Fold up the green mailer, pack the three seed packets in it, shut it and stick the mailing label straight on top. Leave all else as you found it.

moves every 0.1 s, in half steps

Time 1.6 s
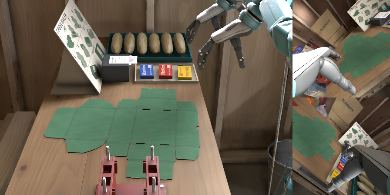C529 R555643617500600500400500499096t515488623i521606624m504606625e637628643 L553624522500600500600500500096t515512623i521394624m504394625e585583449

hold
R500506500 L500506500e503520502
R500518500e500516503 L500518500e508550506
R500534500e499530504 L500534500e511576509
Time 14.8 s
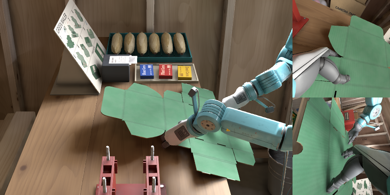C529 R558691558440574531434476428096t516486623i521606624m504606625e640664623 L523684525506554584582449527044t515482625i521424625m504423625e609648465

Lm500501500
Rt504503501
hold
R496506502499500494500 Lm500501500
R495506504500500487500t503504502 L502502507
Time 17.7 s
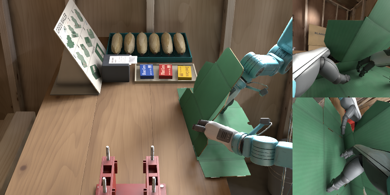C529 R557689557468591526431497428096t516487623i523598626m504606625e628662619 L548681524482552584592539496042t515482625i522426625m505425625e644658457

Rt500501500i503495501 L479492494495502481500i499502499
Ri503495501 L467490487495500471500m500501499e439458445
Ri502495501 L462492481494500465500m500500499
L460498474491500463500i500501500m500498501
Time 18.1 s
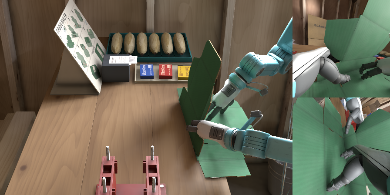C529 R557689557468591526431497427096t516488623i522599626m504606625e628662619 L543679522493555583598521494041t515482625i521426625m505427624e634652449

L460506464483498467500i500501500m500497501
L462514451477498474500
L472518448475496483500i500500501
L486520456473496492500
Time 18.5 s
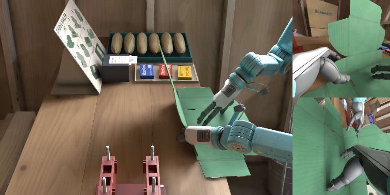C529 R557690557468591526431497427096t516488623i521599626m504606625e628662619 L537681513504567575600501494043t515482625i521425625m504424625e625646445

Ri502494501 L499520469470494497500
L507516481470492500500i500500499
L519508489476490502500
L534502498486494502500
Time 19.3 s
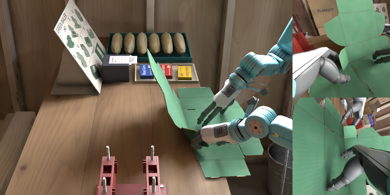C529 R557690557468591526432497427096t516488623i521599626m504606625e628662619 L549683511499582557600500502045t515482625i521422625m504424625e633646442

L520492553
Ri503493501 L508494565500500500500
L496496568500494500500i500502500
L482498562500486500500i500502501
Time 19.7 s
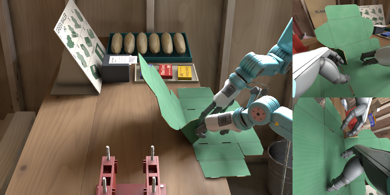C529 R557690557468591526431497427096t516488623i521599626m504606625e628662619 L552681521498582557600500503043t515482625i521424625m504424625e633652450

L474504553500484500500i500501501
L470508542500484500500
Ri503492502 L476508527500488500500i500499500
hold
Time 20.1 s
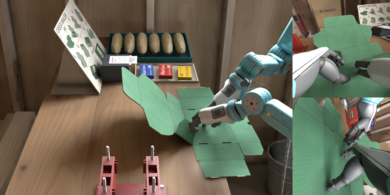C529 R557690557468591526431497427096t516488623i521599626m504606625e628662619 L547682532492582557599500514042t515482625i521426626m504424625e630658462

Ri503491502 L496504502i500498500
Ri503490502 L496504499
Li500498500
hold
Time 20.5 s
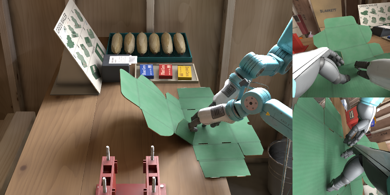C529 R557690557468591526431497427096t516488623i521599626m504606625e628662619 L546682532491582557599500515043t515482625i521425626m504424625e630658463

Li500498499
hold
R499528512511502489500t500501501i503490502m500499500 L501502496498504499500i500498500
R499522512510498487500 L510498487496510499500
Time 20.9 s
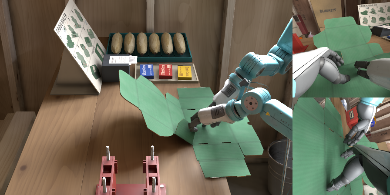C529 R557690557469591526432497427096t516488623i521599626m504606625e628662619 L547682532492582556599500514044t515482625i521424625m504424625e630658462

R497518513508492483500t500503501i503488502m500497500 L515494474493520499500
R499510512505484481500 L516492457488528499500
R500504510503480480500t500504501i501496501m500497500 L512490441484532498500
R502498507502478481500t500505501i501498500m500499500 L508490428483532499500e484436422
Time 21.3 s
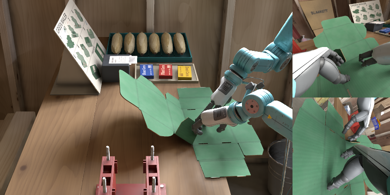C529 R556689558473594522440502420094t516492624i521598626m504603625e624661622 L550681523502587550600500496044t515482625i521423625m504424625e628651450

R504494505501478483500t500510502i500496500m500498500 L508492431483532502500i500501500e491438430
R502492504498476483500t500516502i500492501m500496500 L510496455487532510500
R498492503495476484500t500518501i500490501m500494500 L517500485491530518500
R494492505494476485500t500521500i500487501m500492501 L522500502493526525500
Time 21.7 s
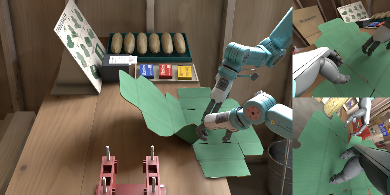C529 R557688558481597516455506411072t516508626i521590627m504599625e619657626 L553680513505592540596506473044t515482625i521423625m504424625e628641439

R488494509493476487500t499490498i500507498m500499500 L529500508494524528500
R484496511491474485500t499487498i500509498m500500499 L538502509494522531500
R479498517492474484500t500495499i500504499m500498500 L543502510496520532500
R475498519492474484500t500496499i500501500m500499500 L543504513497520530500
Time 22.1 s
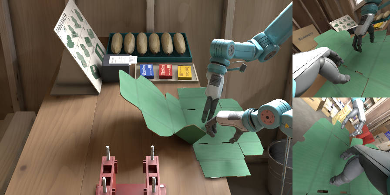C529 R554687560489599508473505404076t515504625i521593626m504595625e613653629 L560680515491593536587525457044t515482625i521424625m504424625e636640435

R473498519493474487500t500501500i500496500m500495500 L545504514497520530500
R473498519493478487500m500495500 L549504515498520532500
R477498517493482489500t500504500m500495500 L553504516498522532500
R483500512496486492500i500496500m500495500 L554506519498524529500
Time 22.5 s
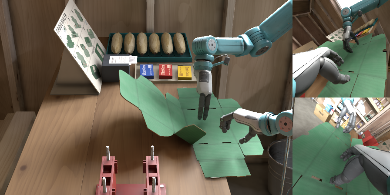C529 R549686564498600501490501401070t515505625i521590626m504590625e606648629 L569680518474590536571543444044t515482625i521424625m504424625e645639432

R487506507496490495500t500504500i500497500m500498500 L556508523498526526500
R493520502t500499500i501500500 L558510530497526523500
R499532502t500502500i500499500m500499500 L563510536498526522500
R502532501t500508500i500494500m500496500 L565512543497528520500
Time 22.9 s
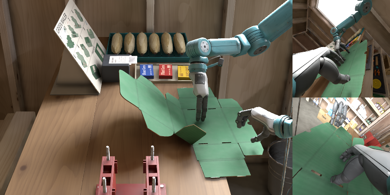C529 R547689565500600499494499400066t515506625i521588626m504587625e604648628 L581682524466585541551553432044t515482625i521424625m504424625e650637431

R502526501t500499500i500501500m501500500 L561512542498526519500
R500528503501500498500t500505500i500499500m500498500 L544510531499520512500
R502530504t500509500i500497500m500497500 L525508520501512506500
Rt499508500i500498500m500498500 L508504509500506503500
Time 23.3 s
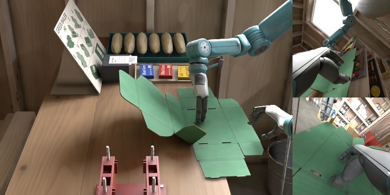C529 R547689564500600499494499400065t516505624i521585625m504586625e604647628 L592684531463581545534557425044t515482625i521424625m504424625e651638431

Rt499507500i500499500
Rt499506500m500499500
Rt499505500i499500500
hold
Rt499504500i500501500m500500501
L496500499
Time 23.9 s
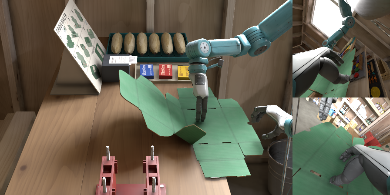C529 R547689564500600499494499400065t516505624i521584625m504586625e604647627 L592684531463581545533557425044t515482625i521424625m504424625e651638431

L493500499
Rt499503500
L497502500
hold
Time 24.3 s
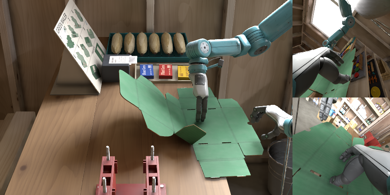C529 R547690564499600499494499400066t516505624i522584625m504586625e604647628 L592684531463581545533557425044t515482625i521424625m504424625e650638431

hold
L501514511
L508530526502498501500
Ri499502500 L509536537500498503500
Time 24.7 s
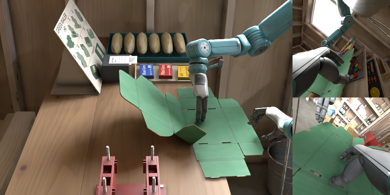C529 R547690564499600499494499400066t516505624i522584625m504586625e604647628 L593688535462581545534558425044t515482625i521424625m504424625e652641434

L502536540
L487528530499500502500
L473516519
L470504510
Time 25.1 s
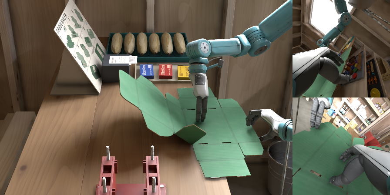C529 R547690564499600499494499400066t516505624i521585625m504586625e604647628 L590692540461581545533558425044t515482625i521424625m504424625e651648441

L475496506
L482484504
L486472502
L480454500
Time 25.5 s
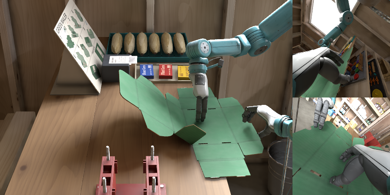C529 R547690564499600499494499400066t516505624i521585625m504586625e604647628 L587688541462581545533557425046t517484625i521424625m504424625e648648441

L470438500
L456432499t497497499
L444436497502500501500t496495499
L430450496t495494499
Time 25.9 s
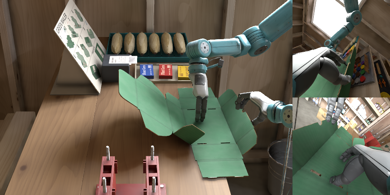C529 R547690564499600499494499400066t516505624i521585625m504586625e604647628 L579675540461581545534558426047t518486624i521424625m504424625e640644438

L421468494t495494499
L421488494t495494499
L424504494t494494499
L435516495
